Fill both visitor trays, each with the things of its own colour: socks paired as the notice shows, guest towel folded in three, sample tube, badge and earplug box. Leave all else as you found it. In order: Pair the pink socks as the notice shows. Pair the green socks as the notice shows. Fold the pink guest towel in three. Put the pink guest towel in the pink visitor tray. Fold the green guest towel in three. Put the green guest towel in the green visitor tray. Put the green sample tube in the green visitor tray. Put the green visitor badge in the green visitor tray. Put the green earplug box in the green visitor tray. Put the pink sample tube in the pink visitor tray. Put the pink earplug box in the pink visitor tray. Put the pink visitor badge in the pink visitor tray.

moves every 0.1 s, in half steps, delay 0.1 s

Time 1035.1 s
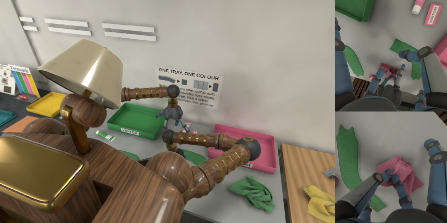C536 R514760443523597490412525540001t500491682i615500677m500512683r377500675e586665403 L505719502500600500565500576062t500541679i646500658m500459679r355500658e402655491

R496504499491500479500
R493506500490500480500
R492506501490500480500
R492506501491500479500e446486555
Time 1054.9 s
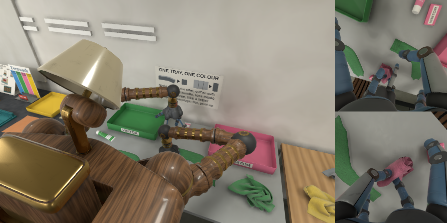C536 R502755449515599493411517543004t500490679i615500677m500514680r385500677e583662407 L505719502500600500565500576062t500541679i646500658m500459679r355500658e402655491

R470500508492492480500
R470504508492492480500
R468506507493492483500
R468508507493492483500
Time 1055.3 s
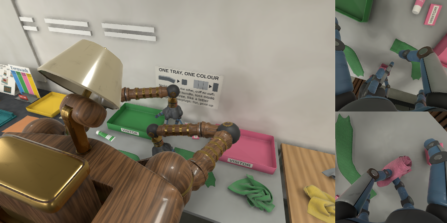C536 R496755451530594487413533536004t500490679i615500677m500514680r385500677e570660422 L505719502500600500565500576062t500541679i646500658m500459679r355500658e402655491

R473512507492492480500
R474516506492492480500
R475518504494492481500e430496543
R479518502496494482500e429484540
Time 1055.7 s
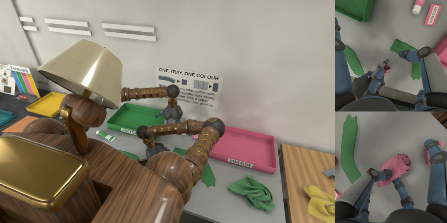C536 R490758452544588484416547528003t500490679i615500677m499513680r385500677e555662432 L505719502500600500565500576062t500541679i646500658m500459679r355500658e402655491

R483514503496494485500e437482533
R486512502498496489500e451490524
R492510501499498492500
R496506499498498496500
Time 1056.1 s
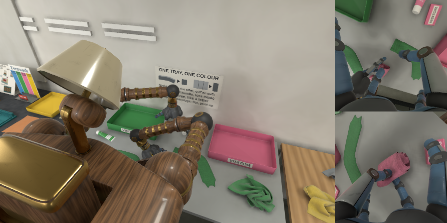C536 R487761453554582483421557524003t500490679i615500677m499513679r385500677e541658440 L505719502500600500565500576062t500541679i646500658m500459679r355500658e402655491

hold
hold
hold
hold
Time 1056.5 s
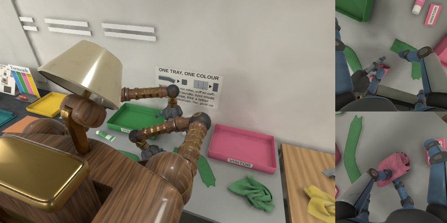C536 R487762453555582483421557523003t500490679i615500677m499513679r385500677e539659441 L505719502500600500565500576062t500541679i646500658m500459679r355500658e402655491

hold
R501498498
hold
R501500498
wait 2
R498500499
R496500499498500499500
R492502501497500498500
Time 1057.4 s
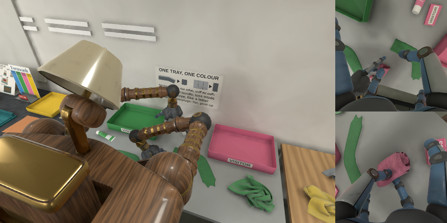C536 R487762453555582483421557523003t500490679i615500677m499513679r385500677e539659441 L505719502500600500565500576062t500541679i646500658m500459679r355500658e402655491

R489504502
R489506502497500498500
R489506502
R489504502497500500500m501478486
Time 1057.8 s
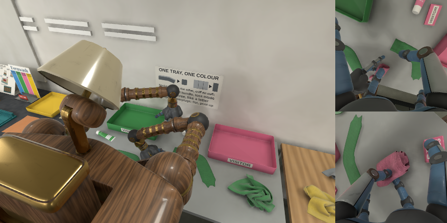C536 R485763454556581481422559522003t500490679i615500677m499513679r385500677e536661442 L505719502500600500565500576062t500541679i646500658m500459679r355500658e402655491

R488504503497500500500
R492504501498500499500
R496502499498500499500
hold
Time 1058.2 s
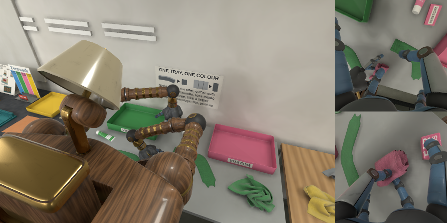C536 R483764455556580479423560520003t500490679i615500677m499513679r385500677e533663443 L505719502500600500565500576062t500541679i646500658m500459679r355500658e402655491

R500498500
hold
hold
R500498497
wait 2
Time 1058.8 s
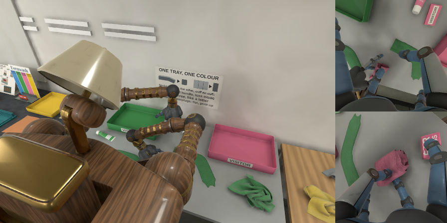C536 R483764455556580479423560520003t500490679i615500677m499513679r385500677e532663443 L505719502500600500565500576062t500541679i646500658m500459679r355500658e402655491

hold
Rt500514491i501500500m501479486r499500500
Rt500507494i511500495m501487491r489500495
Rt500495498i517500491m501501497r483500491
Rt500489500i522500487m501508500r475500484
Rt500489501i518500488m501509501r478500484
Rt500490501i514500489m501509501
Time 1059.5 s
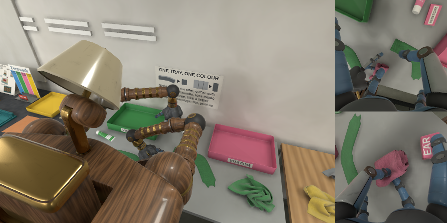C536 R483764455556580479423560520010t500485678i631500669m500515678r369500669e532663443 L505719502500600500565500576062t500541679i646500658m500459679r355500658e402655491

Rt500497501m500504501
Ri505500496m500501500
Rt500501500
Rt500505498m500493497r501500501
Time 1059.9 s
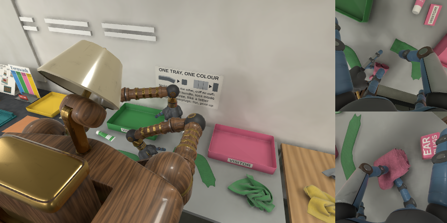C536 R483764455557580479423560520026t500477679i641500662m500523679r355500658e532663443 L505719502500600500565500576062t500541679i646500658m500459679r355500658e402655491

Rt500508496i497500502m500488495r506500505
Ri492500506m500490496r508500506
Rt500503499m500496498r508500506
Rt500499501i492500506m500501501r508500506
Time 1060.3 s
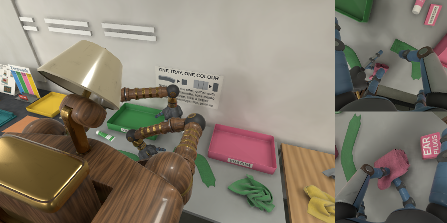C536 R483764455557580479423560520011t500484676i641500661m500514676r359500661e532663443 L505719502500600500565500576062t500541679i646500658m500459679r355500658e402655491

Rt500498501i492500506m500503501r506500505
Rt500498501i493500505m500503502r505500504
Ri497500502
Rt500499501i502500498m500502501r499500499
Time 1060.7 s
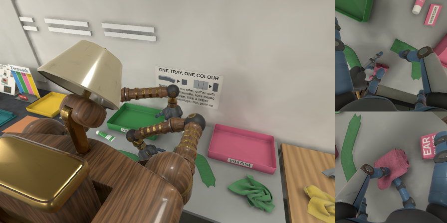C536 R483764455557580479423560520014t500482677i632500668m500516676r367500667e532663443 L505719502500600500565500576062t500541679i646500658m500459679r355500658e402655491

Ri506500496r496500497
Ri507500495r494500496
Ri506500496m500501501r494500496
Ri505500497r495500497
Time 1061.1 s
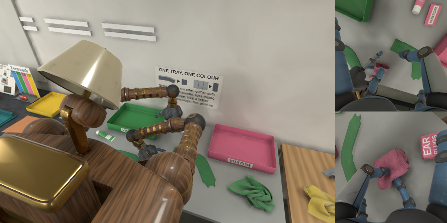C536 R483764455557580479423560520017t500481678i637500665m500518678r363500665e532663443 L505719502500600500565500576062t500541679i646500658m500459679r355500658e402655491

R498498499t500498501m500503501r497500498
R496494499t500485502i503500497m500515502r497500498
R490488500t500468502i504500496m500535502r496500497e489486505
R484482501t500458500i505500495m500537501r496500496e479468509
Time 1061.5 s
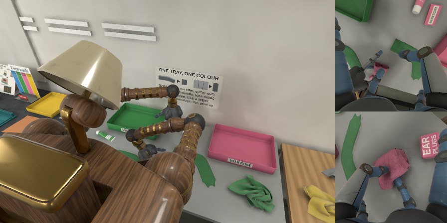C536 R482764455556580479423560520033t500473680i641500662m500526679r358500661e532663443 L505719502500600500565500576062t500541679i646500658m500459679r355500658e402655491

R482478502500500503500m500534499e479458509
R483474503503500510500e502464501
R489468502507502515500
R501466498508502516500
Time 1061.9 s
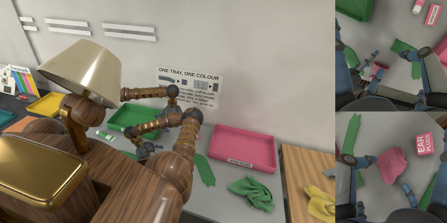C536 R478759456553582480420556521107t500436679i646500657m500563679r355500658e529654445 L505719502500600500565500576062t500541679i646500658m500459679r355500658e402655491

R508468496509502519500
R512470494509504521500
R513470492510504524500
R515472493510502524500
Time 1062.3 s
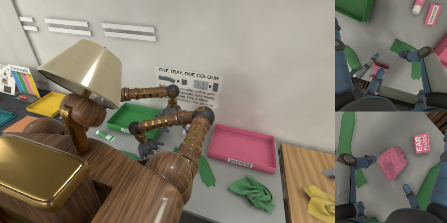C536 R479752456540591486413542527110t500436679i646500657m500565679r354500658e541649440 L505719502500600500565500576062t500541679i646500658m500459679r355500658e402655491

R517476493510504524500e579508456
R520480492510504524500e584512449
R524484490510504524500e579510446
R525486489510504524500
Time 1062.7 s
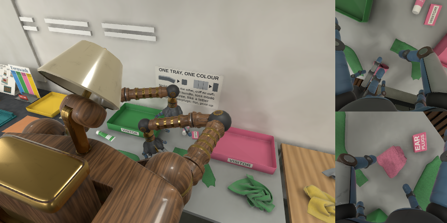C536 R483747455522597493408523531110t500436679i646500657m500565679r354500658e559648430 L505719502500600500565500576062t500541679i646500658m500459679r355500658e402655491

R527490487508502523500
R523492489506502522500
R519494491504502518500
R514494495503502512500
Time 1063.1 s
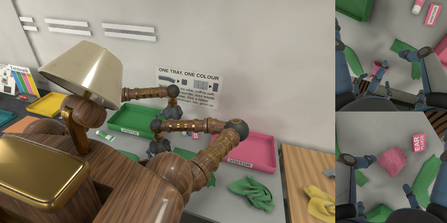C536 R488746453505600498406505534110t500436679i646500657m500565679r354500658e576651416 L505719502500600500565500576062t500541679i646500658m500459679r355500658e402655491

R508496496503502507500
R502498497502502504500
hold
hold
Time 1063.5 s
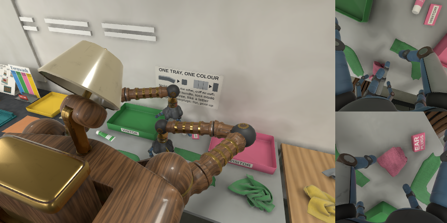C536 R490745453500600500406500535110t500436679i646500657m500565679r354500658e582652410 L505719502500600500565500576062t500541679i646500658m500459679r355500658e402655491

hold
hold
hold
R497500498
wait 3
Rt500496501i498500503m500503501r502500502
Rt500483503i488500510m500516503r512500510
Rt500470503i475500517m500532503r525500517
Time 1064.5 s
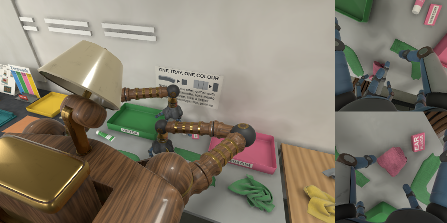C536 R489745452500600500406500535113t500434680i645500658m500566679r355500658e581652410 L505719502500600500565500576062t500541679i646500658m500459679r355500658e402655491

Rt500462499i468500518m500535500r532500518
Rt500472497i474500513m500530497r526500513
Rt500484496
Rt500493498
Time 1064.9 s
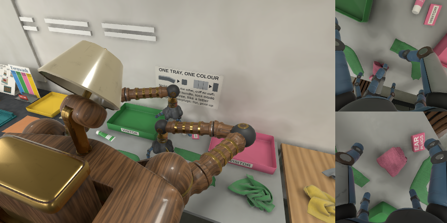C536 R489745452500600500406500535191t500394680i613500677m500605680r387500677e581652410 L505719502500600500565500576062t500541679i646500658m500459679r355500658e402655491

hold
Rt500499500
Rt500503500i498500500m500500499r502500500
R498500499t500510500i493500500m500494499r507500500
R498502499t500512500i488500500m500489500r512500500
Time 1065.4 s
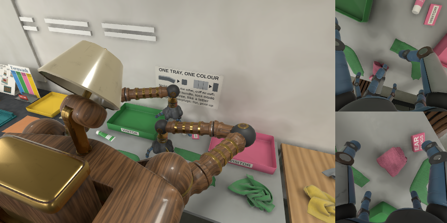C536 R489745452500600500406500535195t500390679i610500679m500609679r390500679e581652410 L505719502500600500565500576062t500541679i646500658m500459679r355500658e402655491

R497506498t500511500i488500500m500488500r512500500
R497508498t500508500i488500500m500488500r511500500
R497508498t500505500i488500500m500489500r511500500
R497510498t500504500i488500500m500489500r512500500
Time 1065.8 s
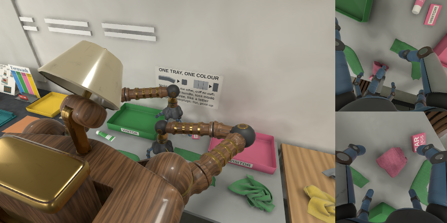C536 R489747452500600500406500535171t500404679i595500679m500596679r404500679e581653410 L505719502500600500565500576062t500541679i646500658m500459679r355500658e402655491

R498510496t500505500i488500500m500488500r512500500
R498510496t500507500i488500500m500488500r512500500
R497510498t500508500i488500500m500488500r512500500
R497510498t500509500i488500500m500488500r512500500
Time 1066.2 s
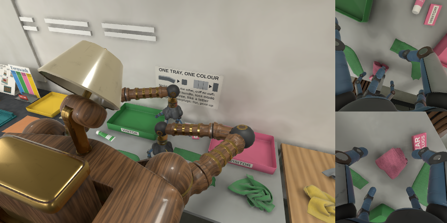C536 R489749452500600500406500535151t500411679i581500679m500582679r418500679e581655410 L505719502500600500565500576062t500541679i646500658m500459679r355500658e402655491

R497510498t500509500i495500500m500495500r505500500
R498510499t500509500i495500500m500495500r505500500e499502502
R498510499t500509500m500496500r504500500
R498510496t500509500
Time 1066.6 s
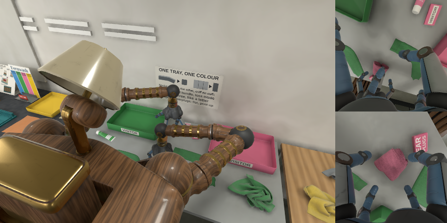C536 R489752452500600500406500535131t500422679i572500679m500572679r428500679e581656411 L505719502500600500565500576062t500541679i646500658m500459679r355500658e402655491

R498512496t500504499i490500499m500490499r510500499
R498510499t500500499i499500500m500499500r501500500
R497510498t500502500r499500500
R498510496
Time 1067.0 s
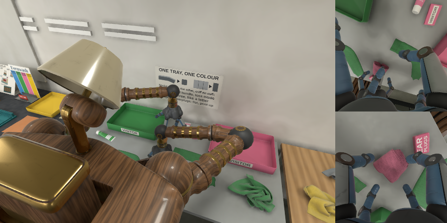C536 R489754452500600500406500535116t500429678i565500678m500565679r435500678e580658411 L505719502500600500565500576062t500541679i646500658m500459679r355500658e402655491

R498510496
R497510498
R497510498
R498510496
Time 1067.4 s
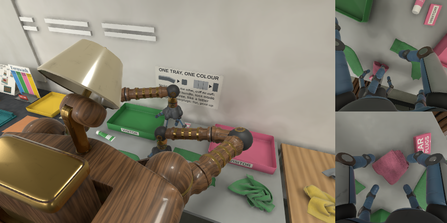C536 R488757451500600500406500535117t500431679i568500679m500568679r432500679e580660411 L505719502500600500565500576062t500541679i646500658m500459679r355500658e402655491

R498508496500498500500
R498508499
R498506499
R497504498
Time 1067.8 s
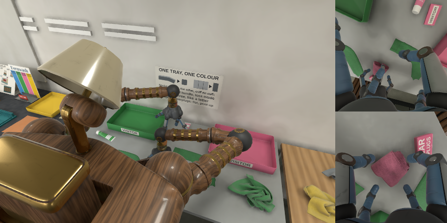C536 R488759451500600500406500535117t500431679i568500679m500568679r432500679e580661411 L505719502500600500565500576062t500541679i646500658m500459679r355500658e402655491

hold
hold
R498504499
R498510499
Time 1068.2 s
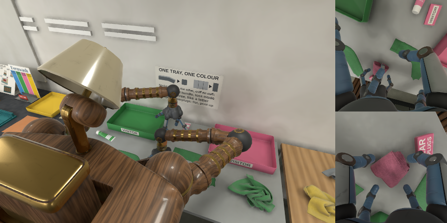C536 R488760451500600500406500535117t500431679i568500679m500568679r432500679e580662411 L505719502500600500565500576062t500541679i646500658m500459679r355500658e402655491

R498516499
R498522499
R498526499e494510505
R498524499500502500500e495512504
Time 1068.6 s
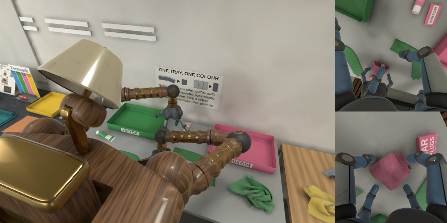C536 R488764451500600500406500535117t500431679i568500679m500568679r432500679e580664411 L505719502500600500565500576062t500541679i646500658m500459679r355500658e402655491

R498524499
R500524497
R500518497501500498500
R498510499
